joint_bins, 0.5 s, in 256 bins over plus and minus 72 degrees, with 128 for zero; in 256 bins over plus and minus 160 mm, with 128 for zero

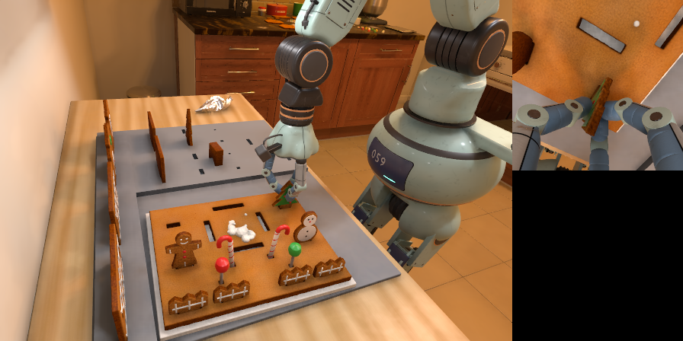R joints -7 32 117 10 26 91, 423 77 68, -1 8 -100, -4 -100 -8, 6, tips 0 -14 146, 7 6 143, -7 6 144. Torso joints 311. Base. Camera 706 514 447, -36 -75 -55, -92 37 10

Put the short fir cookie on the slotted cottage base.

128 128 128 128 128 128 81 128 113 129 142 136 130 113 136 130 128 128 128 128
